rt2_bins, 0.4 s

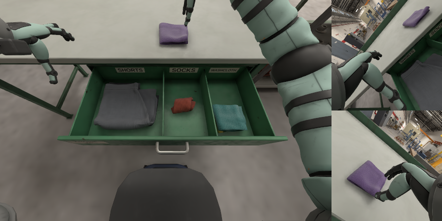R 740 -76 320, 8 17 -98, 100 -1 8, 50, tips 13 8 104, 17 70 105, 3 71 105. L 490 267 335, 9 0 -100, -100 -2 -9, 81, tips 13 31 89, 18 -110 90, 3 -110 91. Base. Head 0 45. Camera 246 1 548, 42 0 -91, 0 -100 0

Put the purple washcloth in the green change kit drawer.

0 122 146 130 97 128 128 99 128 128 128 128 128 128 128 128 128 128 128 128 128 128 128 0 128 128 128 128 128 128 128 128 128 128 128 128 128 128
